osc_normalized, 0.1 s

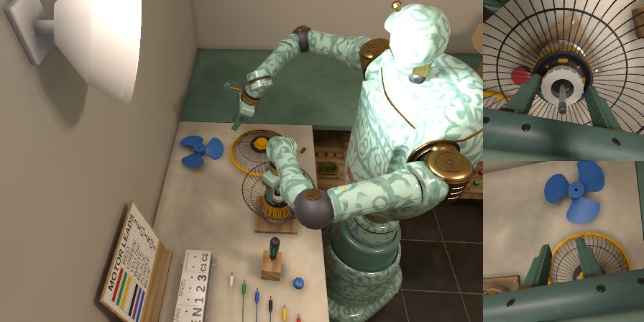R 511 -269 1010, 42 -2 -91, -6 -100 0, 36. L 389 13 942, 1 1 -100, 79 61 1, 66. Base. Camera 552 761 1964, -4 -66 -75, -100 8 -2

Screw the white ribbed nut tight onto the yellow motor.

[0.000, 0.000, 0.000, 0.000, 0.000, 0.000, 0.34, 0.002, -0.002, -0.001, 0.000, 0.002, 0.328, -0.21, 0.000, 0.000, 0.000]
